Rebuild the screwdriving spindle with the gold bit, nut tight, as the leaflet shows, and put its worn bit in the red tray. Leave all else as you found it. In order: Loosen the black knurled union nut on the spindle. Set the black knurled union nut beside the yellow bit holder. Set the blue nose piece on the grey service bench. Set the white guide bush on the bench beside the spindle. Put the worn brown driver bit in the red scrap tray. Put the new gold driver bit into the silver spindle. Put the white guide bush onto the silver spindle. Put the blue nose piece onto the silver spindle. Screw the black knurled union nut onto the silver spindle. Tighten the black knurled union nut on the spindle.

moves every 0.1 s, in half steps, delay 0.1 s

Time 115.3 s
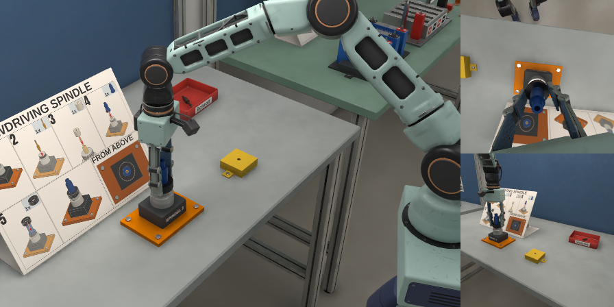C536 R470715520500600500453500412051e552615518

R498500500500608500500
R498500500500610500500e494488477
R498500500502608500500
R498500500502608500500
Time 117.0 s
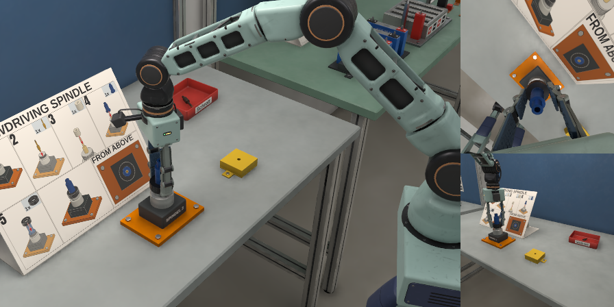C536 R470715520500600500455500589050e548610502

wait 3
R502500500500520500500
R502500500500536500500
R500500500500528500500
R500500500500512500500
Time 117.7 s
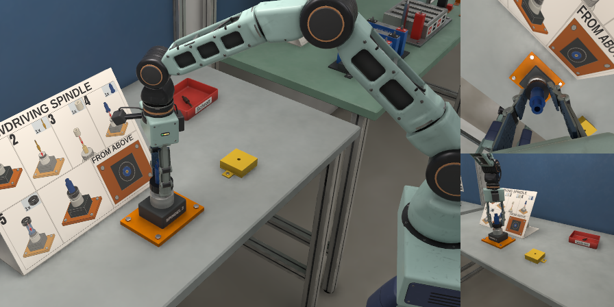C536 R470715520500600500469500595051e547610500

hold
hold
R500500500500504500529
hold
hold
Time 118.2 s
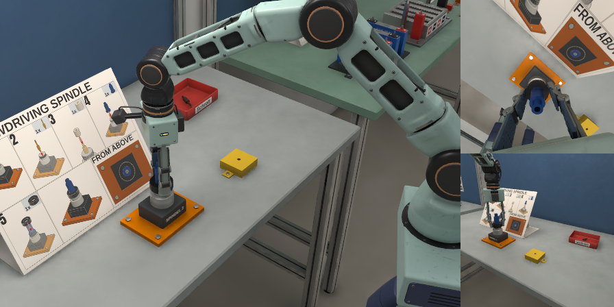C536 R470715520500600500470500595056e547610500

hold
hold
hold
R500494500
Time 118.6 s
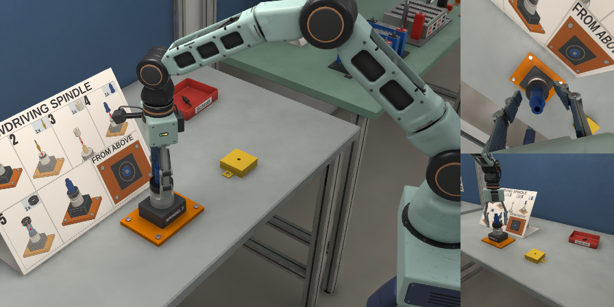C536 R470715520500600500471500596080e547610500

R500484500
R500466500
R500448500
R500432500e518480500
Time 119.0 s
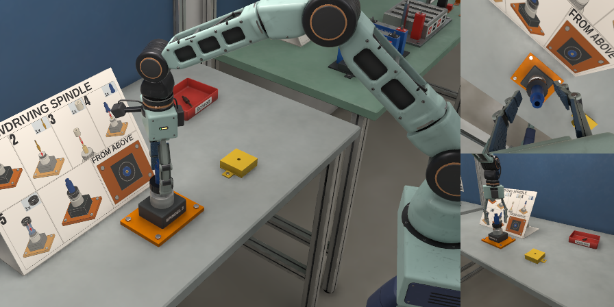C536 R470708520500600500471500596080e549607499

R500420500e518480500
R509418496500494500500e525474494
R529430483500484500500
R548442476500480500500
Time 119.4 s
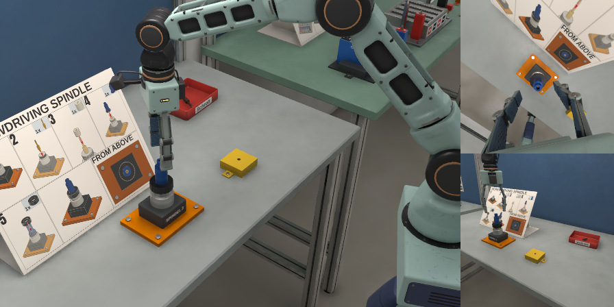C536 R473691518499600500466500594080e556601498

R559454472500478498500
R553468471500482498500
R540478476500488498500
R526488488500492498500
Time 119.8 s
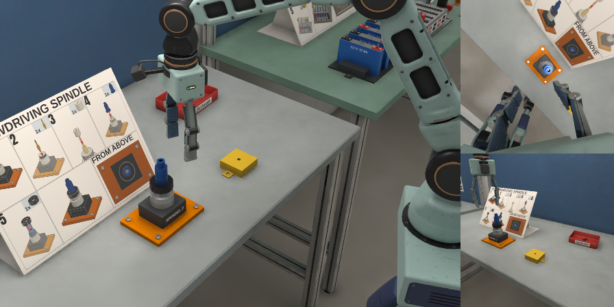C536 R484683512499600500453499588080e567592494

R511496495
hold
hold
hold
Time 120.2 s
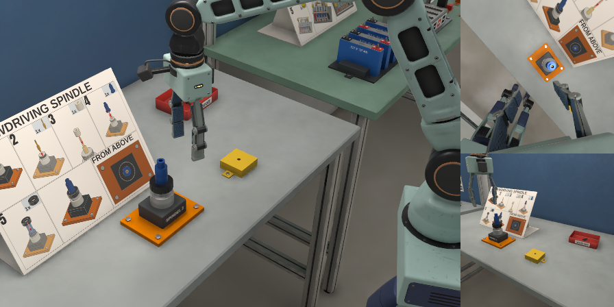C536 R486683511500600500452500588080e568591493

hold
hold
hold
hold
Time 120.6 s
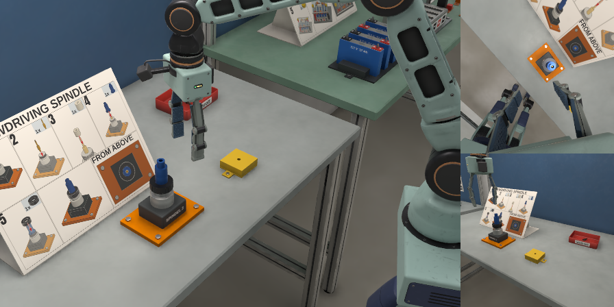C536 R486683511500600500452500588080e568591493

hold
hold
hold
hold
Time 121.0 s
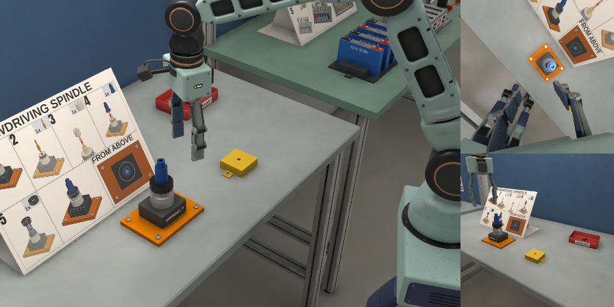C536 R486683511500600500452500588080e568591493

done
